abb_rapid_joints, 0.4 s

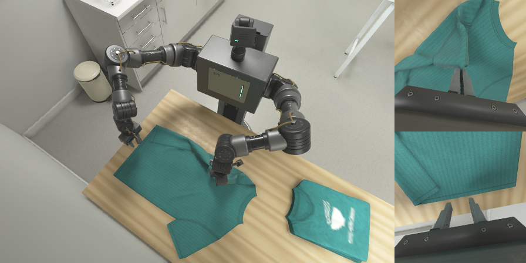R joints 119 34 -125 94 -70 21 -119, 563 -318 885, 2 0 -100, 100 -8 1, 40. L joints 121 16 -119 94 -68 29 110, 548 155 927, -1 0 -100, 83 56 -1, 4. Torso joints 600. Base. Camera 836 206 1937, -40 -22 -89, -46 89 -1
T_ROB_R: MoveAbsJ [118.6,34.4,-124.8,94.0,-70.1,21.3,-118.9], vmax, fine, tool0;
T_ROB_R: g_MoveTo 39.8;
T_ROB_L: MoveAbsJ [121.3,16.1,-119.2,94.2,-68.0,29.0,109.8], vmax, fine, tool0;
T_ROB_L: g_MoveTo 4.0;
Set_torso [599.6];
Set_base [0.0,0.0,0.0];

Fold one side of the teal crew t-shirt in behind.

T_ROB_L: MoveAbsJ [115.8,12.6,-122.3,84.7,-66.2,27.5,114.8], vmax, fine, tool0;
T_ROB_L: g_MoveTo 5.7;
Set_base [0.1,0.0,0.0];
